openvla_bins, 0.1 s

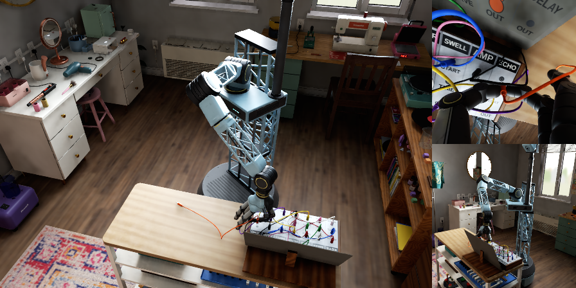R 196 366 1632, -6 80 60, -99 0 -10, 5, tips 0 -17 157, 30 95 176, 0 12 159, -30 95 176. Base. Camera 1410, 0 -77 -63

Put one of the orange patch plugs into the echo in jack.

128 129 128 128 125 126 0 128 128 128 128 128 128 128 128 128 128 128 128 128 128 128
